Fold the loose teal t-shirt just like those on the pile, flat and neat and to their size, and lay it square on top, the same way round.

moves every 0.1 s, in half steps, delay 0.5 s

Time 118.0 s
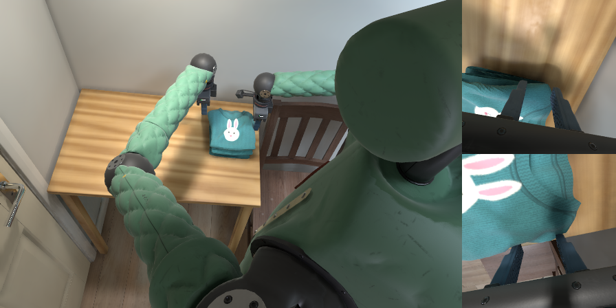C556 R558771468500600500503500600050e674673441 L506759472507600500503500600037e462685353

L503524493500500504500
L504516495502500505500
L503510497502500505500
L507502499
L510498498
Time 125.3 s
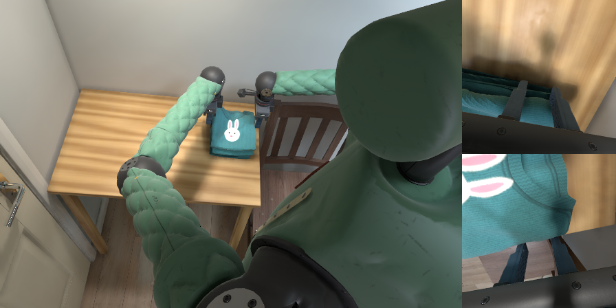C556 R560771469500600499503501600035e675672441 L511771470501600500503500600035e468689353

R506456492500500504500 L486454496501500498500
R503454493501500507508 L489452495501500494508
R501452494500500509500 L492454494500500491500
R503456495500500509500 L494458495500500491500
R502472496 L497470497
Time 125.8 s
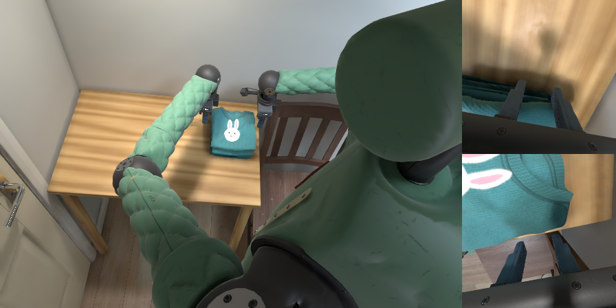C556 R562769469500600500503500600048e676669441 L507769470501600500503500600048e466688353

hold
R499496497
R501496498
R501492498500500500510 L499494497501500498510
R502476496 L496478494
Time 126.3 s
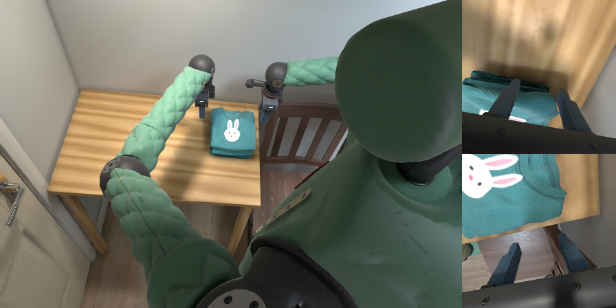C556 R562758468493600501503500600056e681657444 L504758470506600500503500600056e460686351

R501458494500500500524 L493462492500500500524
R501450489 L490452489
R503450484500500500519 L490452484500500500515
R506450478 L488450479
R509448471500500500514e504458511 L484448473500500500515
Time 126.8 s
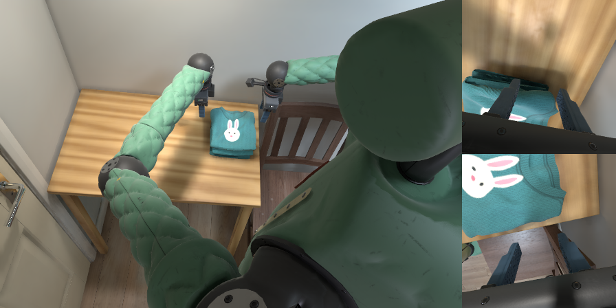C556 R562757468493600500503500600056e681656445 L504757470507600500503500600065e459685350

R513448458 L477450463
R517446448 L474450455
R518448442 L471450449
R518452438 L470452446e467498472
R521450430e455362541 L468450441
